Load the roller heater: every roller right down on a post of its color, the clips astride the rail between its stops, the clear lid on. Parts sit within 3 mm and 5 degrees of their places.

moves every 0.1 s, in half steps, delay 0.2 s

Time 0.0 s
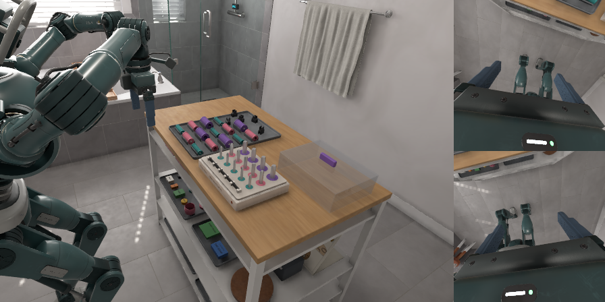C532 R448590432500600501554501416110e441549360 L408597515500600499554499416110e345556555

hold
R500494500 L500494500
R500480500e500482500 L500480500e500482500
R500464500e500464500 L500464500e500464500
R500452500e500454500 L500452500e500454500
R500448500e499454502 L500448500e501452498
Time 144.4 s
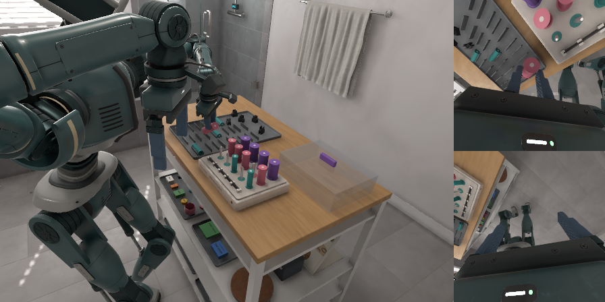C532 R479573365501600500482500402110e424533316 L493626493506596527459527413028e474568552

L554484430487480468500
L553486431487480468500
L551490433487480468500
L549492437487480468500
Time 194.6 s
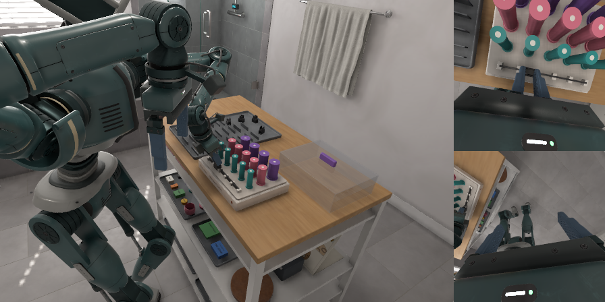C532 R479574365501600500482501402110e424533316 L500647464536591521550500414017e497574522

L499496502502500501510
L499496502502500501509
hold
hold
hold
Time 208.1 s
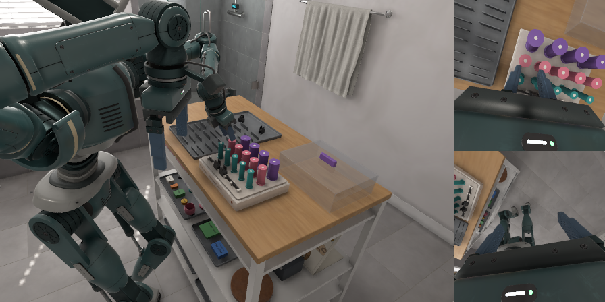C532 R479573365501600501482501402110e424533316 L510631485534591525559500419034e482565544

L518516606502486501500e424524554
L518518606502486501500
L518520606500486500500
L518524606500486500500
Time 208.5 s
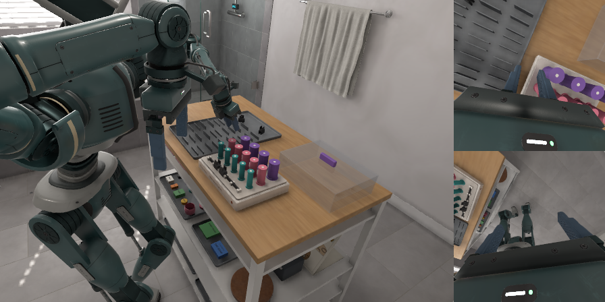C532 R479573365501600500482501402110e424533316 L514634508531591528567500426034e464570559

L519524604501488498500
L518524606503488499500
L518524606500486500500
L519524604500486500500
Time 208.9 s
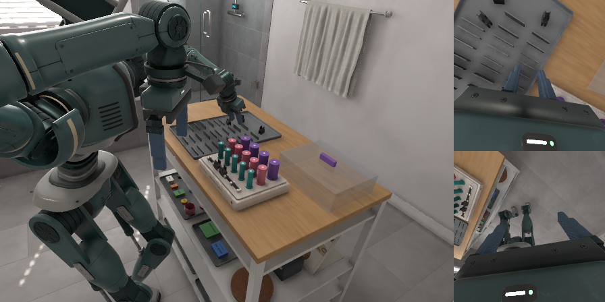C532 R479574365501600500482501402110e424533316 L519639531528591531574500433034e450574565

L519526604500486500500
L518524606501488498500
L518522603501488498500
L517520601502488501500
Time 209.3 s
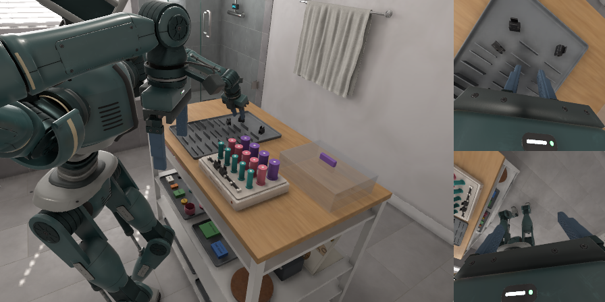C532 R479573365501600500482501402110e424533316 L523644554525591534581500441034e443575567

L518518596500492500500
L514514572500494500500
L507508545
L504504519
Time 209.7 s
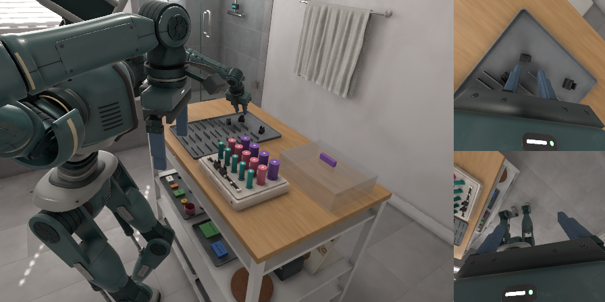C532 R479574365501600500482501402110e424533316 L527648576522591536585500447034e444576567

hold
L500500500
hold
hold
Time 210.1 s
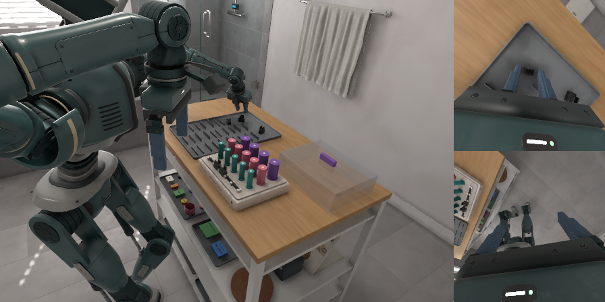C532 R479573365501600500482501402110e424533316 L528650583522591536586500449034e445576567

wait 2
L501514498
L501528498500500500494
L503534499
L503530499
L500522500
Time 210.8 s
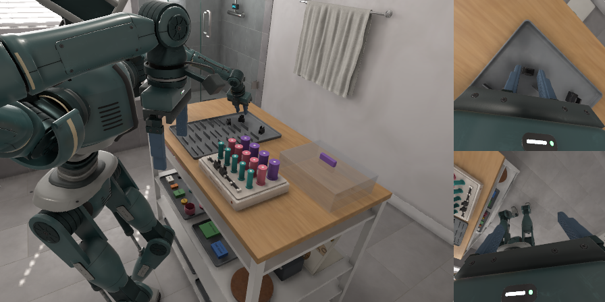C532 R479574365501600500482501402110e424533316 L528653582522591536586500449028e447576566

L498512499
hold
hold
L500500500
